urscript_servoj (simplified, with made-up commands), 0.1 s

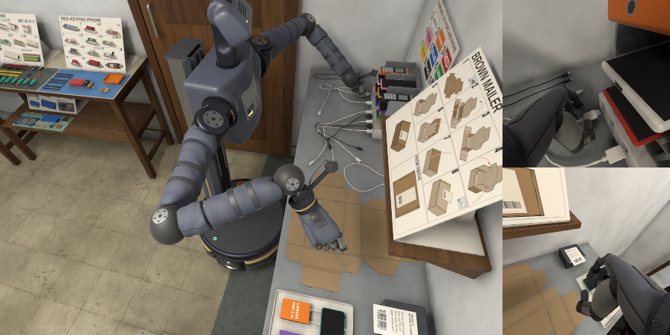R joints 64 84 -50 123 -120 80 -91, 499 -399 1048, 24 24 -94, 71 -71 0, 13, tips 17 28 106, 17 67 108, 6 43 74, -10 40 66, -22 39 60. L joints 82 73 -118 93 -145 66 -24, 505 575 792, 44 7 -90, 14 -99 0, 4, tips 19 -33 106, 18 -59 108, 7 -45 63, -10 -43 56, -22 -42 51. Torso joints 665. Base. Camera 471 -806 1804, -27 58 -77, 93 35 -6
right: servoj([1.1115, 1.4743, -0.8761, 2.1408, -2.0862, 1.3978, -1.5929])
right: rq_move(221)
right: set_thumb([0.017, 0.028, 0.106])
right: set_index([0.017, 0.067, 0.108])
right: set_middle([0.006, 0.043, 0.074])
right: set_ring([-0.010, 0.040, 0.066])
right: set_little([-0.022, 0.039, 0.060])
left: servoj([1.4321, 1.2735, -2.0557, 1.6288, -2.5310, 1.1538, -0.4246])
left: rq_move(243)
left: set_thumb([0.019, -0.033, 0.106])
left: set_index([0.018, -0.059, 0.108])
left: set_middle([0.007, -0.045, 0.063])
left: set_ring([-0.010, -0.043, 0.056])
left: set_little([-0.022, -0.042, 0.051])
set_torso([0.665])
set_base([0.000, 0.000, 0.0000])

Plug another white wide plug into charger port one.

right: set_thumb([0.017, 0.027, 0.106])
right: set_index([0.017, 0.068, 0.107])
right: set_little([-0.021, 0.039, 0.060])
left: servoj([1.4283, 1.2677, -2.0602, 1.6250, -2.5606, 1.1480, -0.4283])
left: rq_move(255)
left: set_thumb([0.019, -0.041, 0.102])
left: set_index([0.020, -0.051, 0.103])
left: set_little([-0.021, -0.041, 0.052])
set_base([0.000, 0.000, -0.0003])
